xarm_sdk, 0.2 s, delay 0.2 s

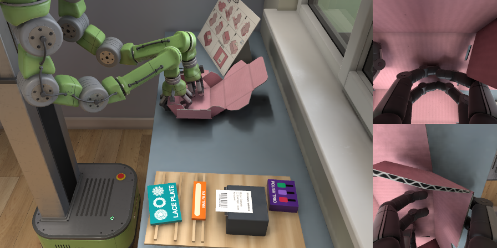R 446 58 747, 8 14 -99, -100 3 -8, 23, tips 19 -20 131, 18 19 131, -18 20 131, -18 -20 131. L 532 152 749, 23 -1 -97, 5 100 0, 0, tips 18 9 121, 18 2 134, -18 -2 135, -18 8 138. Base. Camera 501 -1107 1623, -1 77 -64, 100 1 0
right.set_servo_cartesian([445.6, 58.4, 747.1, -175.4, 7.9, -91.2])
right.set_gripper_position(156)
right.move_thumb(18.8, -19.6, 130.6)
right.move_index(18.4, 19.5, 130.7)
right.move_middle(-18.4, 19.7, 130.7)
right.move_ring(-18.4, -19.8, 130.5)
left.set_servo_cartesian([531.9, 152.5, 748.6, 179.9, 13.4, 177.3])
left.set_gripper_position(0)
left.move_thumb(17.9, 8.5, 121.4)
left.move_index(18.4, 2.4, 133.9)
left.move_middle(-18.4, -2.0, 134.7)
left.move_ring(-18.4, 8.2, 138.3)
base.move(0.0, 0.0, 0.0)

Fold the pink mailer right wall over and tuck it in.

right.set_servo_cartesian([447.4, 58.9, 744.8, -175.3, 7.9, -91.2])
right.set_gripper_position(80)
right.move_thumb(18.8, -15.0, 130.6)
right.move_index(18.4, 11.5, 130.7)
right.move_middle(-18.4, 13.1, 130.7)
right.move_ring(-18.4, -11.8, 130.5)
left.set_servo_cartesian([528.3, 154.8, 734.5, 180.1, 13.3, 177.2])
left.set_gripper_position(1)
left.move_thumb(17.3, 8.7, 123.8)
left.move_index(18.4, -2.8, 140.4)
left.move_middle(-18.4, 7.4, 129.5)
left.move_ring(-18.4, -7.4, 129.3)
